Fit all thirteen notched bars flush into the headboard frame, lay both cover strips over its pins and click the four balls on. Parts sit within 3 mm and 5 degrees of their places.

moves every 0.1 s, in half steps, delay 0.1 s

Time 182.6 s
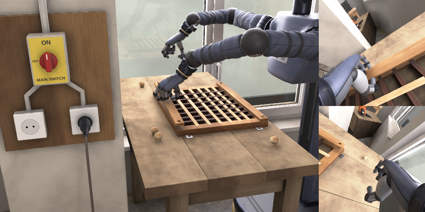C522 R522614701500600500401500489029t516516607i516577608m506543574r490540566l479539560e607568757 L510636602495599512598502520018t516476607i517432608m507455563r490457556l478458551e582562539

hold
hold
L503500499503498499500
L501500498503496499500
hold
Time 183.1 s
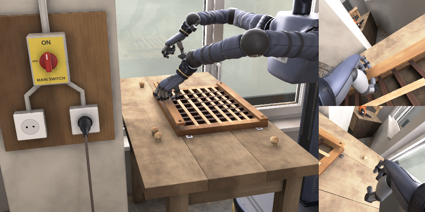C522 R522614701500600500401500489029t516516607i516577608m506543574r490540566l479539560e607568757 L510636602495599513597502522018t516476607i517432608m507455563r490457556l478458551e582562539

L500498500502498501500
L502500501502500501500
L501500498500502500500
L501500498500504500500
L501500498500504500500
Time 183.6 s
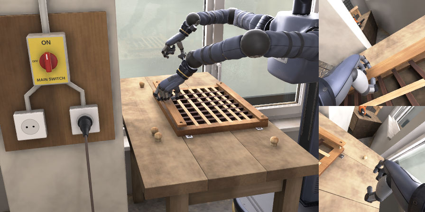C522 R522614701500600500401500489029t516516607i516577608m506543574r490540566l479539560e607568757 L510636602495599514597502523018t516476607i517432608m507455563r490457556l478458551e582562538

L501500498500504500500
L501498498500504500500
hold
L500500500500498500500
hold
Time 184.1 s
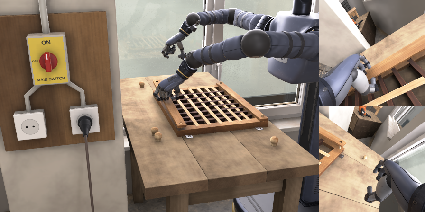C522 R522614702500600500401500489029t516516607i516577608m506543574r490540566l479539560e607568757 L510636601495599514598502520018t517476607i517432608m507455563r490457556l478458551e582562538

hold
hold
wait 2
L500504500496500500500
L500508500492500499500
L500510500490500498500
